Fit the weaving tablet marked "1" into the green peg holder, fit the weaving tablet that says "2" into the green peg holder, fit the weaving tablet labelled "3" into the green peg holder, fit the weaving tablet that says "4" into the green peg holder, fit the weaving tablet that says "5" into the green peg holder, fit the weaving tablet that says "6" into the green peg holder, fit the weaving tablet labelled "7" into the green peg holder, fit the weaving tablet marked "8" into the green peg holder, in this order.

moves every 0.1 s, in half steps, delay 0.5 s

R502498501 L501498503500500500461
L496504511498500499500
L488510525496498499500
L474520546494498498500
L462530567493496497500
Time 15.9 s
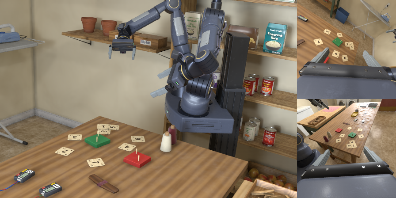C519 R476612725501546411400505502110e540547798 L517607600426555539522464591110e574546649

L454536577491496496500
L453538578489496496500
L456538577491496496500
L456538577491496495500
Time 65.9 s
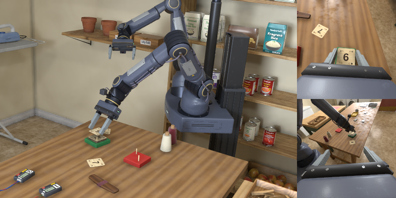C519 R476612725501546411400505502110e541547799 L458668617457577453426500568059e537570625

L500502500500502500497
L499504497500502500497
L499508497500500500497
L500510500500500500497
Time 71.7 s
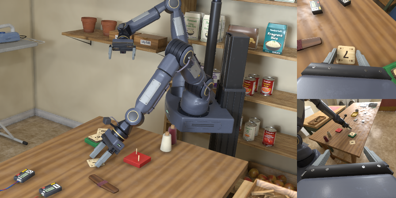C519 R476612725501546411400505502110e540547798 L462681575437572473460500592062e540577617

L504502501500500500497
L504502501501500498497
L502502501501500498497
L502502501500500500497
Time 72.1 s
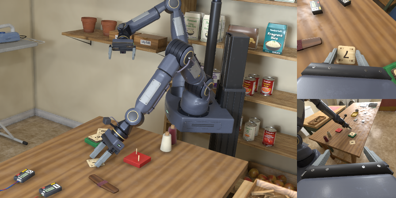C519 R476612725501546411400505502110e540547798 L462681575437572472460500592059e540577618

L503502503500500500497
L503502503500500500497
L502502501500500500497
L502500501501500498497
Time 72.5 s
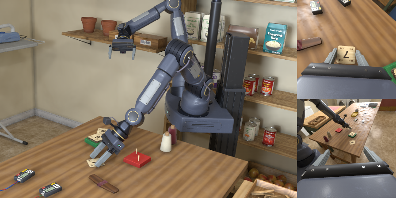C519 R476612725501546411400505502110e540547798 L462681575437572473460500592059e540577618

L503492503501496498500
L502480505500494500500
L499464519499492502500
L499456530500488500500
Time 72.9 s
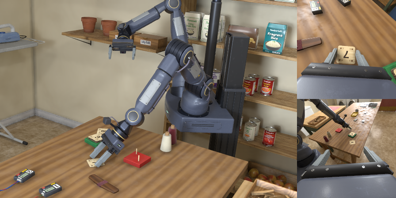C519 R476612725501546411400505502110e540547798 L462681575436572472460500592059e540577618

L498458544498486499500
L501468549498486499500
L497472552500486500500
L498480555500486500497
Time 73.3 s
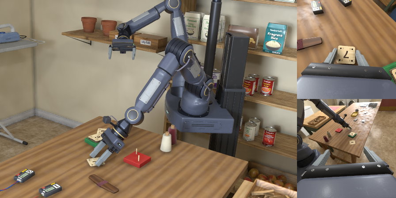C519 R476612725501546411400505502110e540547798 L462679575437573471458500591059e540575619

L500486558500486500497
L497488559500486500497e453490600
L498490557500486500497e453498606
L496492561498486499497e458502610
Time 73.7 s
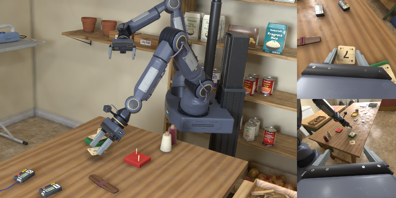C519 R476612725501546411400505502110e540547799 L462671584440572465450500586059e532565634

L499494559498486499497e466508607
L499496559500486500497e471514605
L499500559500486500497e476518602
L499502559500486500497e483520594
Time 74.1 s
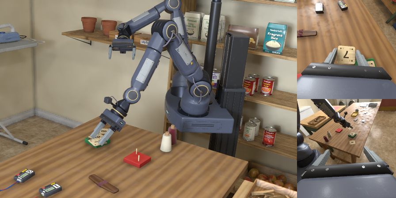C519 R476612725501546411400505502110e541547799 L461668596444573459441500581059e524561653

L499502547500490500497e491518574
L499502532500492500497e494516549
L501506515500496500497e495512526
L500506504500498500497
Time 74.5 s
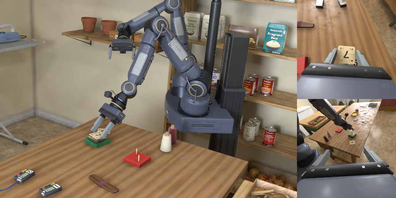C519 R476612725501546411400505502110e541547799 L461667609449572454433500574059e517562677

L502504501
L502500501500500500497
hold
L502498501500502500497
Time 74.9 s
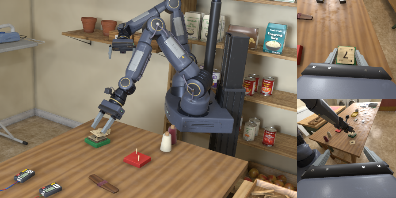C519 R476612725501546411400505502110e541547799 L460667619453572450427500568056e514566693

hold
L503500499500500500497
L502498501
L502498501500500500497
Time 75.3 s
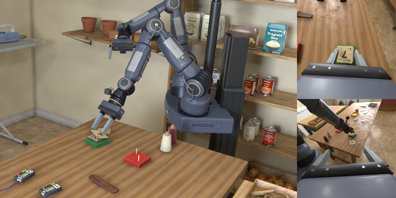C519 R476612725501546411400505502110e541547799 L460668620454572449426500567050e514567695

hold
L503498499500500500497
hold
L500500500500500500497
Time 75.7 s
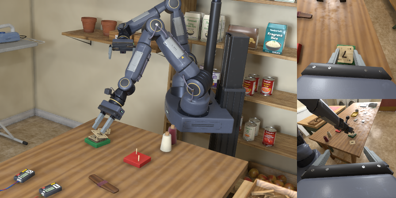C519 R476612725501546411400505502110e541547799 L460668620453573449426500568044e514567694

hold
L502498501500500500497
hold
L503498499500500500497
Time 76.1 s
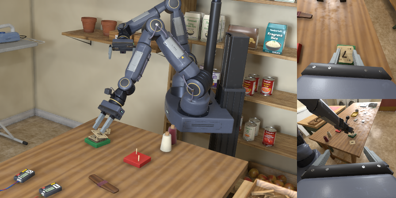C519 R476612725501546411400505502110e541547799 L460668620453573449426500568038e514567694

hold
L502500501499500502497
hold
L502498501500500500497
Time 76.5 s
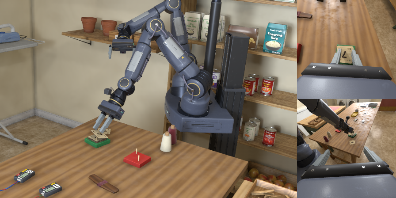C519 R476612725501546411400505502110e541547799 L460668620454573449426500568032e514567694

hold
L503498499500500500497
hold
L500500500500500500497
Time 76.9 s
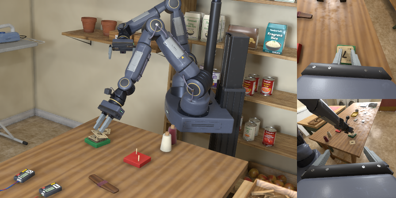C519 R476612725501546411400505502110e541547799 L460668620453572449426500568026e514567695

hold
L502498501500500500497
hold
L502498501500500500497
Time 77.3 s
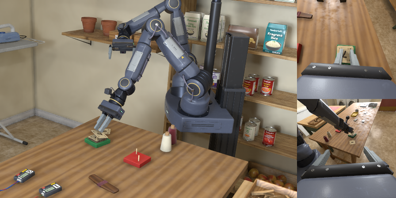C519 R476612725501546411400505502110e541547799 L460668620453572449426500568020e514567695

hold
L503498499500500500497
L503498499
L503498499500500500497
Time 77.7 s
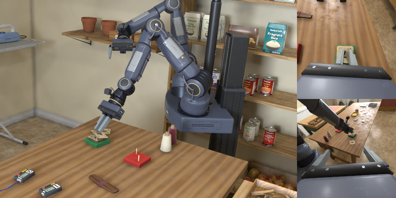C519 R476612725501546411400505502110e541547799 L460668620454572449426500568014e514567695

hold
L502498501501500503540
L504492500509502505540
L508486497516504508540e526464442
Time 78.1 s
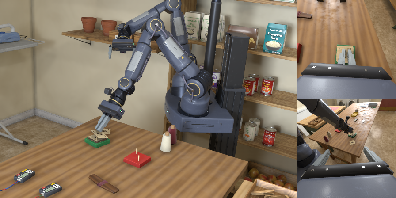C519 R476612725501546411400505502110e541547799 L460668620454573449426500568007e514567695

L514486492525506512540e539454408
L518492492528508515540e550456384
L515494493525506514535e548468396
L510494495518504509500e537482426
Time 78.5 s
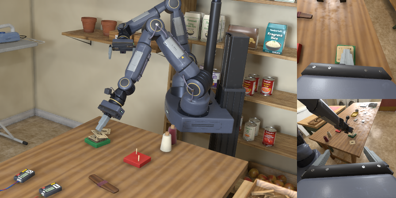C519 R476612725501546411400505502110e541547799 L460668620453572449426500568000e514567694

L504496500509504505500e519492462
hold
hold
hold
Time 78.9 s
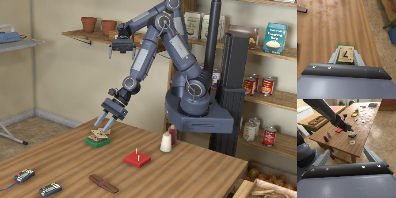C519 R476612725501546411400505502110e541547799 L462666619445575464430482569050e522558676

hold
hold
L503498499
hold
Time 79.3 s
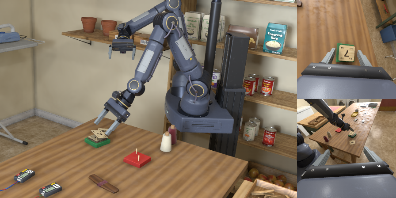C519 R476612725501546411400505502110e541547799 L464665618441575471433473569071e527555666

L503500499
hold
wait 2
L495510502
L489522502
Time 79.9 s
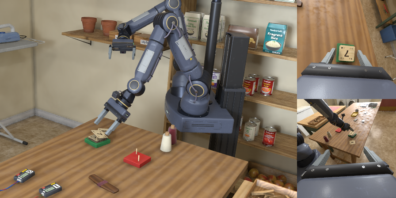C519 R476612725501546411400505502110e541547799 L464665618441575472433473569071e527555666

L489524502
L493518502
L496512500
L498508499
hold
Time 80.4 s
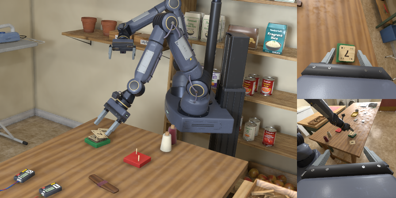C519 R476612725501546411400505502110e541547799 L463667618441575472433473569071e525556667

hold
L502498501500498500497
L502498501500498500497
hold
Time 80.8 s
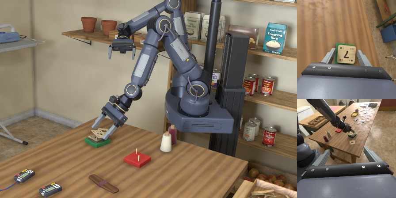C519 R476612725501546411400505502110e541547799 L461671618441575471433473569071e520560668

hold
L502500501500500500497
hold
L502498501500500500497
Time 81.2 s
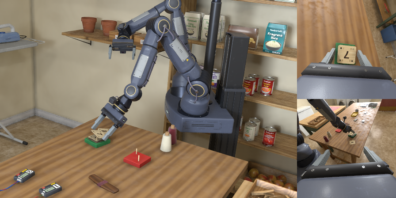C519 R476612725501546411400505502110e541547799 L461672618441575471432473569071e519561669

hold
L502498501499500502497
hold
L502498501500500500497
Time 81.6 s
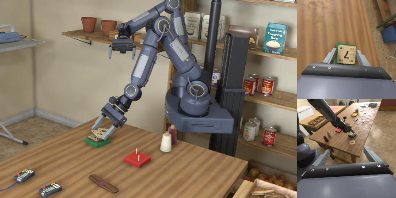C519 R476612725501546411400505502110e541547799 L461672618441575471432473568065e519561669

hold
hold
hold
L499494502501500496500
